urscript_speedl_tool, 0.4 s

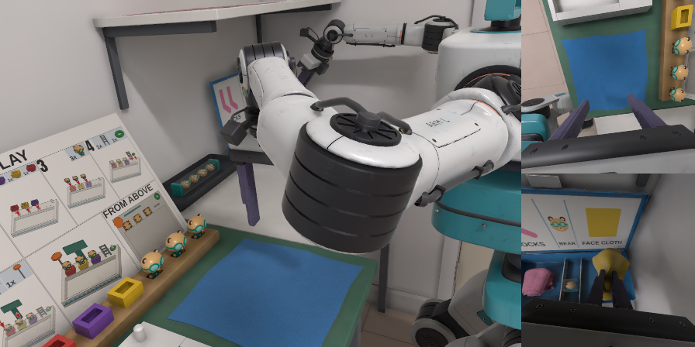R 97 311 1408, -48 78 39, 63 0 78, 16. L 7 342 577, 4 100 7, -90 0 45, 90. Base. Camera 459, -3 40 92, 100 8 0

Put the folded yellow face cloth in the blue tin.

speedl(in_tool([0.056, 0.009, 0.045, 0.00, 0.00, 0.00]), a=5) # right
rq_move(238) # right
speedl(in_tool([0.000, 0.000, 0.000, 0.00, 0.00, 0.00]), a=5) # left
rq_move(76) # left
set_base([0.000, 0.000, 0.000])
